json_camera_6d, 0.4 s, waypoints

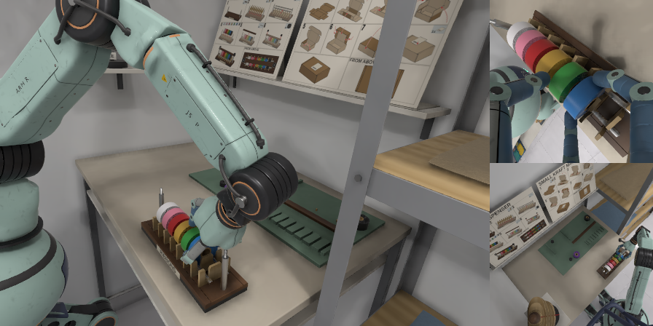R -88 151 596, -45 48 75, 42 86 -30, 59, tips 0 -37 147, 33 18 147, -33 18 147. Base. Camera 450, 8 -92 -37
{"arm": {"position": [-0.088, 0.151, 0.596], "rotation": [0.790, -0.185, 0.585, 0.420, 0.857, -0.297], "gripper": 0.059, "thumb": [0.000, -0.037, 0.147], "index": [0.033, 0.018, 0.147], "middle": [-0.033, 0.018, 0.147]}, "base": [0.000, 0.000, 0.000]}

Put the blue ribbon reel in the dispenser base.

{"arm": {"position": [-0.090, 0.150, 0.599], "rotation": [0.790, -0.184, 0.585, 0.420, 0.858, -0.297], "gripper": 0.063, "thumb": [0.000, -0.047, 0.147], "index": [0.032, 0.025, 0.146], "middle": [-0.032, 0.025, 0.146]}, "base": [0.000, 0.000, 0.000]}
